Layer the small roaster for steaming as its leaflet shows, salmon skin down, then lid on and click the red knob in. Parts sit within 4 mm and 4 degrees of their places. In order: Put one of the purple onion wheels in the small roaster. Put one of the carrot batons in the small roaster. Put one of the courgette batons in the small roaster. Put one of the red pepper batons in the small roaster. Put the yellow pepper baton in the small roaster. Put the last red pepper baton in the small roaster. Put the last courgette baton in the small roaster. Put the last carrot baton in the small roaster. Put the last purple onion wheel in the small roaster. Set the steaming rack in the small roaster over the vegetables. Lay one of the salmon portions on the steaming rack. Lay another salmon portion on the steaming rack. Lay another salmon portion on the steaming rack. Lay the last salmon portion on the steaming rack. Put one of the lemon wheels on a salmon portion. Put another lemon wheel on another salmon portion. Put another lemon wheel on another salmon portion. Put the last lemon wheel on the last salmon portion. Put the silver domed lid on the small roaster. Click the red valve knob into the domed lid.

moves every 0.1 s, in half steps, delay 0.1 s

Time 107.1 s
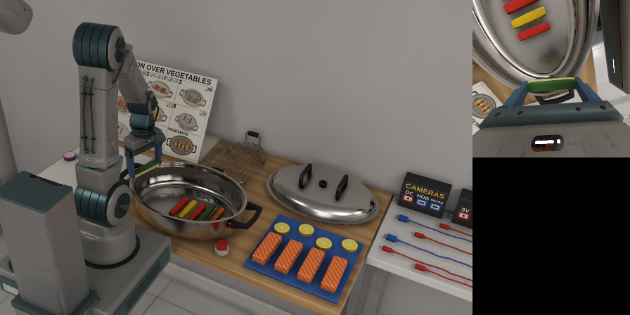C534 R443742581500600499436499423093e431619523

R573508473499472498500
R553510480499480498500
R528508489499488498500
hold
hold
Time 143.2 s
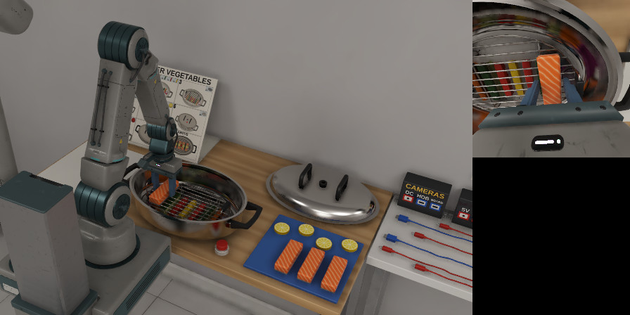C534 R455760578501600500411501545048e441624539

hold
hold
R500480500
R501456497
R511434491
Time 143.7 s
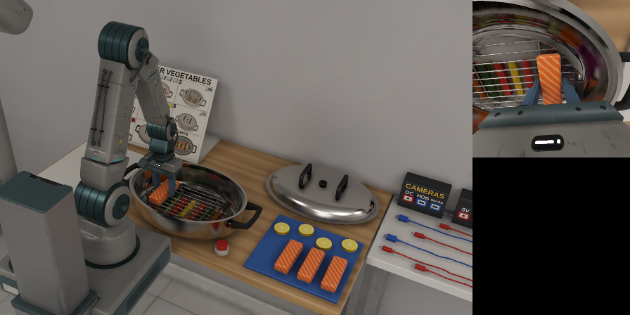C534 R455759578500600500411500545044e441623537

R525428482500500500503
R556446463
R581472445
R596490436
R598494435500502500503
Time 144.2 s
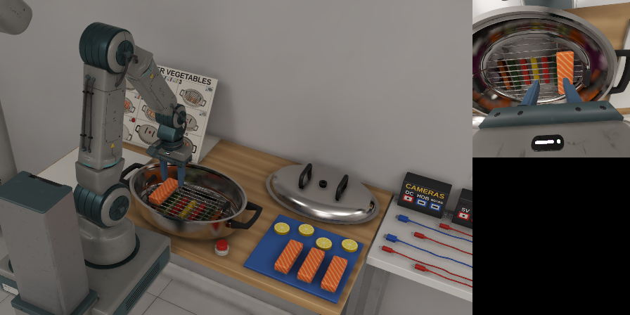C534 R465745571500600500411500545047e436619522

R597496434
R597498434
R597500434
R598500435500500500504
R597500434
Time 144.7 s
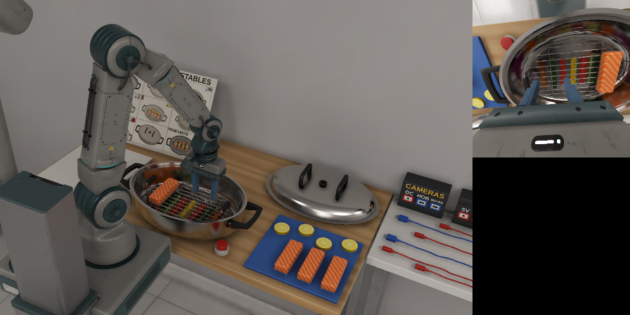C534 R490744555500600501411500546050e442620521

R597500434
R597500434499502498500
R598500435499502498504
R598502435e562520491
R597504434
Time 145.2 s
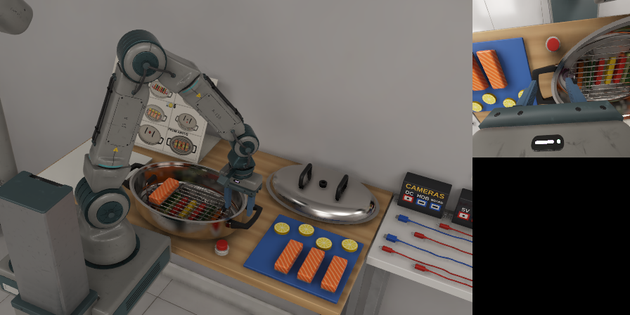C534 R515744539500600501411500546058e456623522

R595508434
R594512437
R591522439
R583532442
R560540459
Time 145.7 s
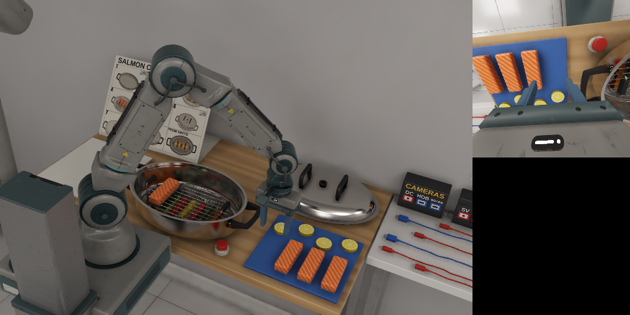C534 R540746523500600501411500546058e473631519

R536540477499502498500
R514526492
hold
hold
hold
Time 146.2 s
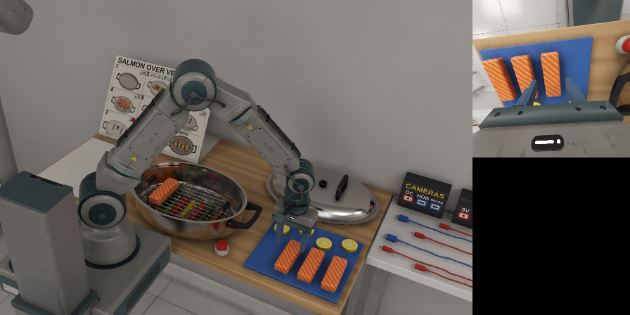C534 R549754517500600500412500547058e483637517

hold
R500514504500498500500
R500530504
R500546504499498503500
R501548502
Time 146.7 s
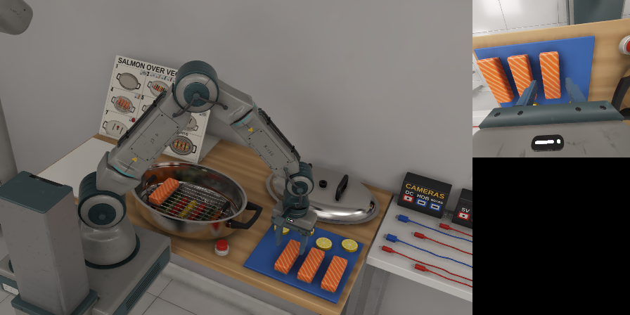C534 R549758517500600500411500546058e485638518

R498542501
R498532501
R500516500
R500506500
hold
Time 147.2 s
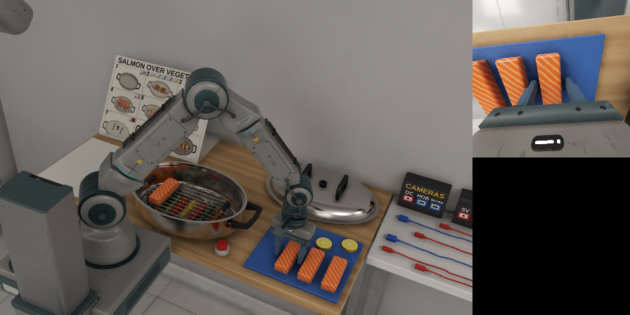C534 R549766518499600500411500546058e490643519

R500500500500500500476
R500500500
hold
hold
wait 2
R500480500
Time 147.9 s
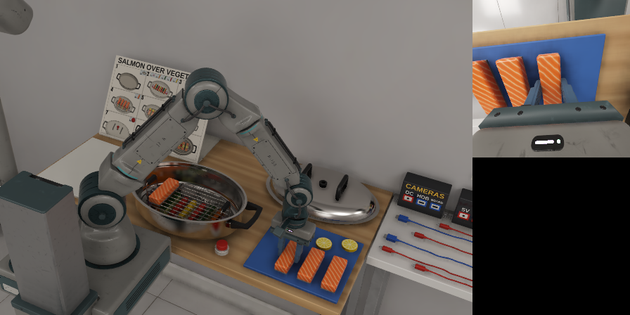C534 R549766518500600500411500546038e490643519

R496456502
R488430508
R473416519
R452418535
R431432547
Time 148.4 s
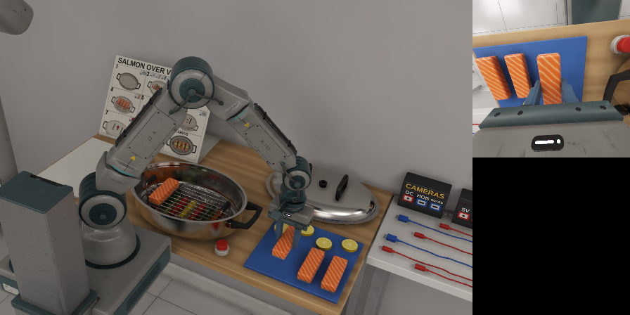C534 R545752520500600500411500546038e482636519

R418452555500498500500
R411468561
R408482564
R406490565
R408496564
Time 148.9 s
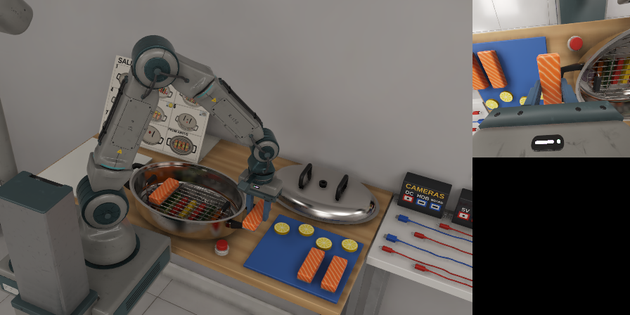C534 R523742534500600500411500545038e461625520

R407498562
R407500562
R406500563
R406500565
R408500564
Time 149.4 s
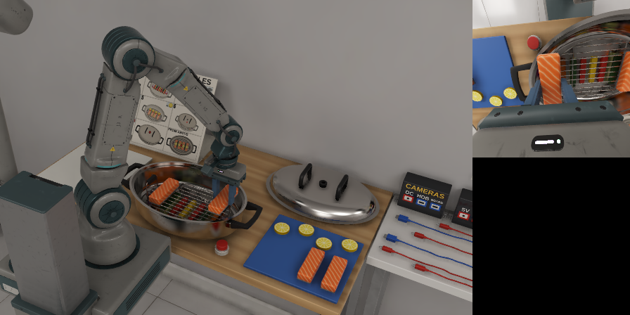C534 R499742550500600500411500545038e447621521

R407502562
R407502562
R409504561501498502500
R417504558
R433508546
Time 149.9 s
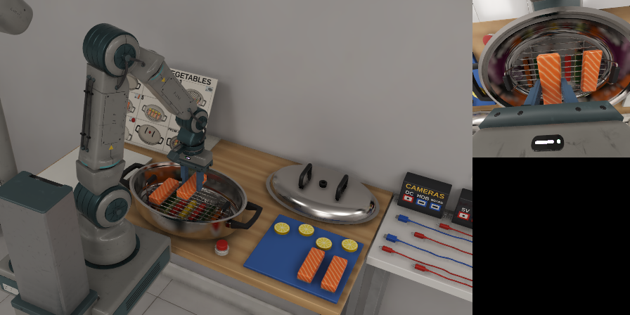C534 R476743565500600500411500545038e438619520

R453510532
R475508518
hold
R500498500500500500500
R502498499
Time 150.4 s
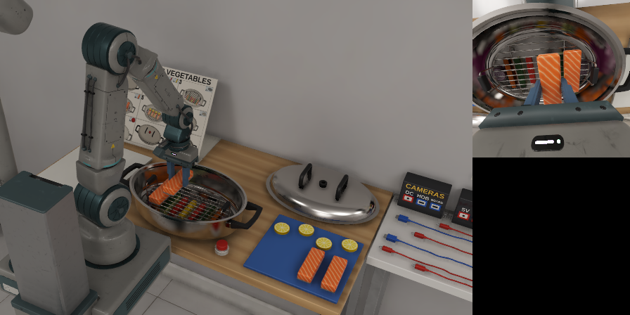C534 R467745571499600500411500545038e437619523

hold
hold
hold
R501520502
R501542502
R501560502
